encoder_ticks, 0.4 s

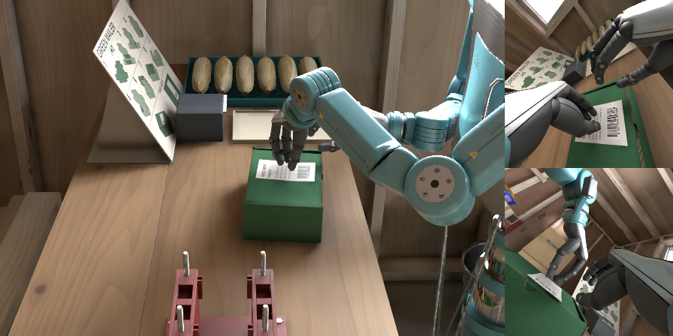R joints 2 15 -56 115 -84 -62 80, 423 -55 125, 84 -5 -53, 53 -4 85, 27, tips 15 26 124, 21 68 125, 4 68 125. L joints 50 16 -50 94 52 -73 -11, 486 -5 103, 2 -3 -100, -44 90 -3, 10, tips 15 -33 125, 21 -58 126, 4 -58 126. Torso joints 354. Base. Camera 565 1239 772, -1 -88 -48, -100 1 0
2076,2214,1406,3357,1096,1345,2960,27,15,26,124,21,68,125,4,68,125,2615,2231,1484,3119,2637,1223,1927,10,15,-33,125,21,-58,126,4,-58,126,354,0,0,2048

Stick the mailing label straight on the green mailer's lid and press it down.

2045,2278,1436,3428,1117,1348,2956,30,15,24,124,21,70,125,4,70,125,2572,2255,1474,3188,2612,1222,1961,6,15,-36,124,21,-58,126,4,-58,125,354,0,0,2048
